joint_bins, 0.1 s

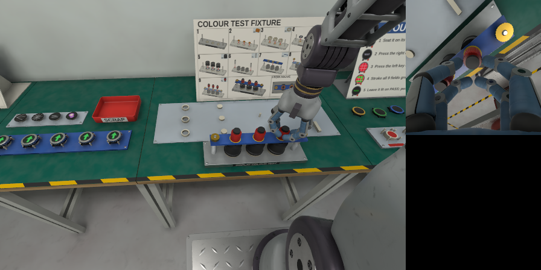R joints 13 10 137 -1 33 115, 633 -82 128, 0 -1 -100, -62 -79 1, 30, tips 16 -24 146, 18 22 146, -18 9 141, -18 -9 141. Torso joints 384. Base. Head -4 51. Camera 298 185 546, 63 -4 -78, -7 -100 0

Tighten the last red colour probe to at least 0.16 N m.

128 123 125 128 136 128 76 128 125 128 128 131 128 128 133 129 128 123 129 128 128 128 128 128 128
